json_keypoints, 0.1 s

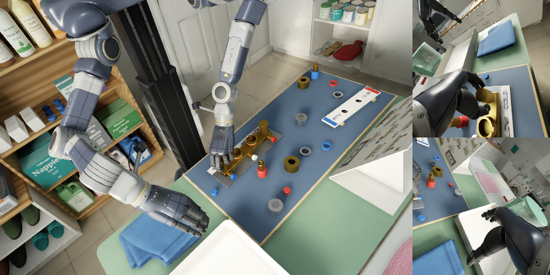R 541 -338 191, 0 0 -100, 82 57 0, 96, tips 15 -12 123, 21 106 124, 4 106 125, -13 107 122, -28 104 102. L 415 -106 82, 0 0 -100, -49 87 0, 43, tips 15 -18 124, 24 -75 126, 6 -75 125, -10 -40 66, -21 -39 59. Base. Camera 894 -388 780, -62 33 -71, 64 73 -22
{"right": {"points": [541.6, -338.0, 310.6, 493.9, -371.0, 190.6, 589.0, -304.5, 190.6], "thumb": [15.0, -12.0, 123.1], "index": [21.1, 105.6, 124.2], "middle": [4.0, 106.3, 125.3], "ring": [-12.5, 106.7, 121.6], "little": [-28.1, 104.4, 102.2]}, "left": {"points": [415.5, -106.5, 201.9, 400.0, -79.0, 82.0, 430.5, -133.6, 81.8], "thumb": [14.5, -17.7, 124.0], "index": [23.8, -75.4, 125.6], "middle": [6.2, -75.0, 125.5], "ring": [-10.1, -40.0, 66.3], "little": [-21.1, -39.5, 59.3]}, "base": [0.0, 0.0, 0.000]}

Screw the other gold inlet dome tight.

{"right": {"points": [541.9, -338.0, 310.2, 494.1, -370.9, 190.3, 589.2, -304.5, 190.2]}, "left": {"points": [415.1, -106.4, 201.7, 397.2, -80.2, 81.8, 432.4, -131.9, 81.5], "thumb": [14.6, -17.5, 124.0], "index": [23.8, -75.2, 125.5], "ring": [-10.2, -39.9, 66.3], "little": [-20.9, -39.6, 58.9]}}
